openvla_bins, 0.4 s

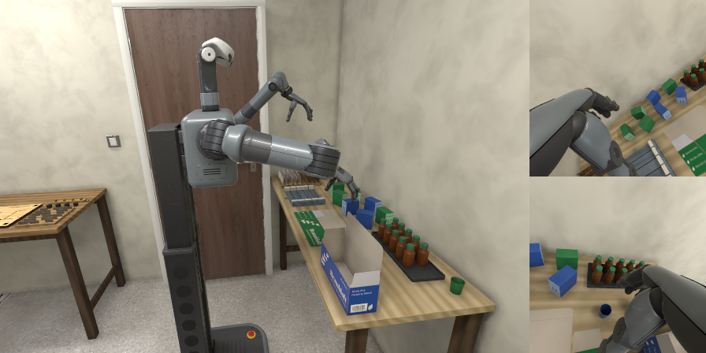R 327 66 1167, 2 83 55, 90 22 -37, 96, tips 17 -13 122, 29 106 123, 6 107 125, -18 107 121. L 179 -299 1405, 3 95 32, -99 7 -11, 96, tips 17 13 122, 29 -106 123, 6 -107 125, -18 -107 121. Base. Camera 1535, -3 -95 -32

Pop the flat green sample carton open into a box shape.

98 162 115 109 168 167 255 128 128 128 128 128 128 128 128 128 128 128 128 128 128 128 128 128 128 255 128 128 128 128 128 128 128 128 128 128 128 128 128 128 128
